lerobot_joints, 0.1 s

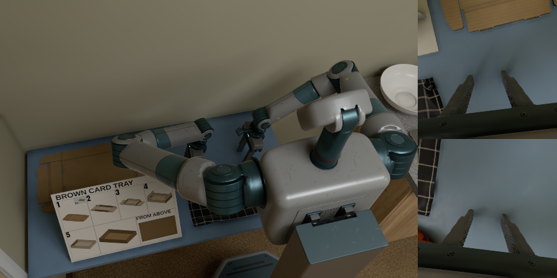R joints 76 15 -123 94 -110 43 -1, 515 4 25, -1 22 -98, 100 1 -1, 60. L joints 58 37 -97 101 54 -83 158, 512 253 25, -1 24 -97, 100 -6 -3, 60. Torso joints 889. Base. Camera -388 438 1550, 55 -17 -82, -24 -97 4
{"right_j1.pos": 75.7, "right_j2.pos": 15.1, "right_j3.pos": -123.3, "right_j4.pos": 94.3, "right_j5.pos": -110.1, "right_j6.pos": 42.7, "right_j7.pos": -0.6, "right_grip.pos": 47, "left_j1.pos": 58.5, "left_j2.pos": 37.4, "left_j3.pos": -97.4, "left_j4.pos": 100.7, "left_j5.pos": 54.3, "left_j6.pos": -83.3, "left_j7.pos": 158.2, "left_grip.pos": 47, "t1.pos": 889.2, "forward.pos": 0.0, "left.pos": 0.0, "turn_left.pos": 0.0}

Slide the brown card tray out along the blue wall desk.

{"right_j1.pos": 75.6, "right_j2.pos": 15.0, "right_j3.pos": -123.4, "right_j4.pos": 94.2, "right_j5.pos": -110.1, "right_j6.pos": 42.6, "right_j7.pos": -0.7, "right_grip.pos": 47, "left_j1.pos": 58.4, "left_j2.pos": 37.4, "left_j3.pos": -97.4, "left_j4.pos": 100.6, "left_j5.pos": 54.3, "left_j6.pos": -83.3, "left_j7.pos": 158.2, "left_grip.pos": 47, "t1.pos": 889.2, "forward.pos": -1.5, "left.pos": 0.0, "turn_left.pos": 0.0}
